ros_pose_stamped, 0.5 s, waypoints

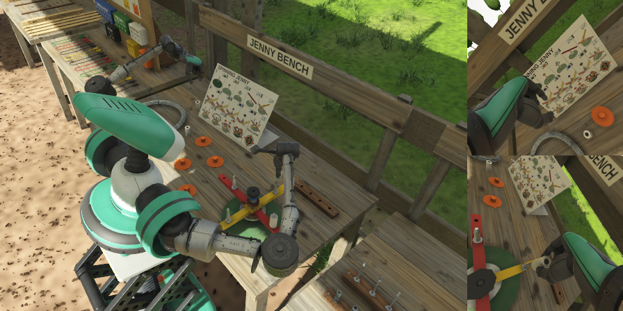R 529 -156 198, 0 0 -100, 71 71 0, 12, tips 16 25 124, 15 61 126, 6 45 63, -10 43 56, -22 42 51. L 560 442 296, 2 1 -100, -100 9 -2, 16, tips 15 -25 124, 15 -68 126, 7 -43 74, -10 -40 66, -21 -39 59. Base. Camera -146 -761 1081, 45 59 -67, 79 -61 0
right_pose: {position: {x: 0.5291, y: -0.1557, z: 0.1980}, orientation: {x: 0.382, y: 0.924, z: 0.001, w: 0.002}}
right_gripper: {position: 0.0123}
right_thumb: {thumb_x: 0.0156, thumb_y: 0.0254, thumb_z: 0.1243}
right_index: {index_x: 0.0154, index_y: 0.0606, index_z: 0.1255}
right_middle: {middle_x: 0.0062, middle_y: 0.0449, middle_z: 0.0628}
right_ring: {ring_x: -0.0105, ring_y: 0.0433, ring_z: 0.0557}
right_little: {little_x: -0.0221, little_y: 0.0419, little_z: 0.0510}
left_pose: {position: {x: 0.5601, y: 0.4421, z: 0.2958}, orientation: {x: -0.676, y: 0.737, z: -0.005, w: 0.011}}
left_gripper: {position: 0.0159}
left_thumb: {thumb_x: 0.0146, thumb_y: -0.0247, thumb_z: 0.1242}
left_index: {index_x: 0.0147, index_y: -0.0682, index_z: 0.1256}
left_middle: {middle_x: 0.0067, middle_y: -0.0431, middle_z: 0.0738}
left_ring: {ring_x: -0.0097, ring_y: -0.0405, ring_z: 0.0657}
left_little: {little_x: -0.0210, little_y: -0.0392, little_z: 0.0595}
base: {forward: 0.0000, left: 0.0000, turn_left: 0.000}

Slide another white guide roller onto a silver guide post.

right_pose: {position: {x: 0.5311, y: -0.1499, z: 0.1858}, orientation: {x: 0.378, y: 0.926, z: 0.003, w: 0.011}}
right_gripper: {position: 0.0000}
right_thumb: {thumb_x: 0.0159, thumb_y: 0.0319, thumb_z: 0.1231}
right_index: {index_x: 0.0165, index_y: 0.0542, index_z: 0.1234}
right_middle: {middle_x: 0.0062, middle_y: 0.0449, middle_z: 0.0648}
right_ring: {ring_x: -0.0104, ring_y: 0.0420, ring_z: 0.0579}
right_little: {little_x: -0.0216, little_y: 0.0415, little_z: 0.0514}
left_pose: {position: {x: 0.5597, y: 0.4420, z: 0.2961}, orientation: {x: -0.676, y: 0.737, z: -0.006, w: 0.011}}
left_gripper: {position: 0.0158}
left_thumb: {thumb_x: 0.0147, thumb_y: -0.0251, thumb_z: 0.1240}
left_index: {index_x: 0.0146, index_y: -0.0686, index_z: 0.1254}
left_middle: {middle_x: 0.0066, middle_y: -0.0434, middle_z: 0.0738}
left_ring: {ring_x: -0.0098, ring_y: -0.0408, ring_z: 0.0649}
left_little: {little_x: -0.0207, little_y: -0.0393, little_z: 0.0596}
base: {forward: 0.0000, left: 0.0000, turn_left: 0.001}
